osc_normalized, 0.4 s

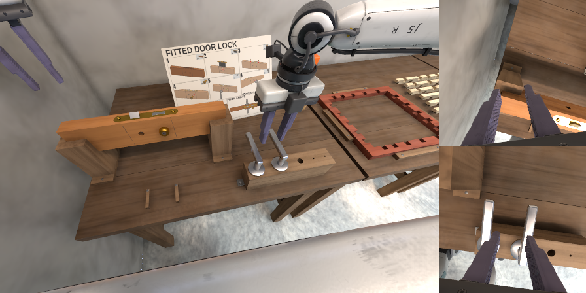R 416 -207 162, -2 0 -100, 4 -100 0, 42. L 571 337 298, 0 0 -100, 46 -89 0, 38. Base. Head -10 53. Camera 143 -12 519, 59 -10 -80, -17 -99 0

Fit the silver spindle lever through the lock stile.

[-0.020, 0.261, 0.000, -0.004, -0.025, -0.014, 0.35, 0.000, 0.000, 0.000, 0.000, 0.000, 0.000, 0.40, 0.000, 0.000, 0.000, 0.000, 0.000]
